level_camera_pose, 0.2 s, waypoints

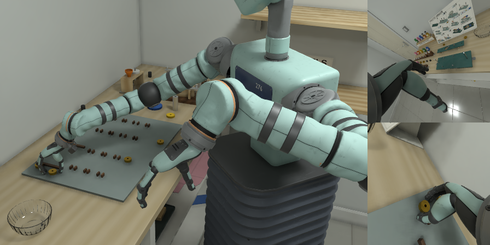R -441 804 1117, 0 100 0, -100 0 -6, 40, tips 13 14 104, 20 65 105, 5 66 105. L -23 466 583, 0 100 0, 91 0 42, 81, tips 13 10 103, 18 -89 104, 3 -90 105. Base. Camera 828, 1 48 88, 100 -2 0
R390701529500600500400500494040t500500500i500500500m500500500 L494617396500600500591500542081t500500500i500500500m500500500 B500500500

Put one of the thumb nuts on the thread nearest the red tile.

R390701529500600500400500494031t500505500i500495500m500495500
